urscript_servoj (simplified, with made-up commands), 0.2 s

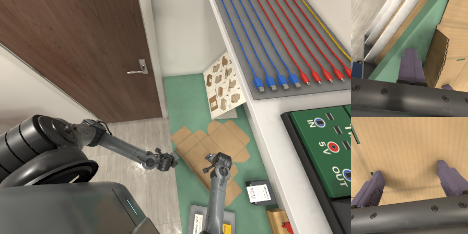R joints 11 -6 -25 57 2 -69 25, 429 -58 15, 1 0 -100, 2 100 0, 94. L joints 0 32 -69 93 16 -54 -34, 278 129 22, 37 -2 -93, 93 -5 37, 0. Torso joints 741. Base. Camera 199 43 970, 26 29 -92, 75 -67 0
right: servoj([0.1902, -0.1010, -0.4383, 0.9961, 0.0316, -1.2061, 0.4385])
right: rq_move(0)
left: servoj([-0.0047, 0.5623, -1.1991, 1.6213, 0.2788, -0.9354, -0.5924])
left: rq_move(255)
set_torso([0.741])
set_base([0.000, 0.000, 0.0000])

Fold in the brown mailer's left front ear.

right: servoj([0.1843, -0.0993, -0.4361, 0.9787, 0.0269, -1.1918, 0.4353])
left: servoj([-0.0131, 0.5948, -1.0928, 1.6188, 0.1218, -0.8775, -0.5334])
set_base([0.000, 0.000, -0.0001])
